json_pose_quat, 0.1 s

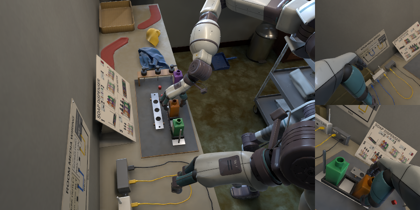R 610 -114 110, -1 2 -100, 99 15 0, 61, tips 21 17 153, 34 98 154, 9 99 154. L 566 414 513, 0 0 -100, -100 0 0, 119, tips 21 13 152, 30 -130 154, 6 -130 154. Base. Camera 686 579 1054, 1 -59 -81, -100 -2 0
{"right": {"position": [0.610, -0.114, 0.110], "rotation": [0.008, -0.654, -0.757, -0.005], "gripper": 0.061, "thumb": [0.021, 0.017, 0.153], "index": [0.034, 0.098, 0.154], "middle": [0.009, 0.099, 0.154]}, "left": {"position": [0.566, 0.414, 0.513], "rotation": [0.001, 0.707, -0.707, 0.000], "gripper": 0.119, "thumb": [0.021, 0.013, 0.152], "index": [0.030, -0.130, 0.154], "middle": [0.006, -0.130, 0.154]}, "base": [0.000, 0.000, 0.000]}

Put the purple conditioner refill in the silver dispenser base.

{"right": {"position": [0.610, -0.115, 0.120]}}
